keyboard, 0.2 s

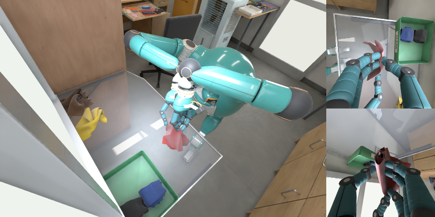R 103 580 381, -11 72 -68, 99 10 -6, 19, tips 0 -19 145, 12 17 147, -12 16 147. L 129 524 328, 2 94 -34, -78 -19 -59, 0, tips 0 8 146, 12 -8 146, -12 -7 147. Base. Camera 1574, 9 78 62, 99 -12 0

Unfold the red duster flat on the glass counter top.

R> x9 thumb 0 3 0 index 0 -3 0 middle 0 -3 0
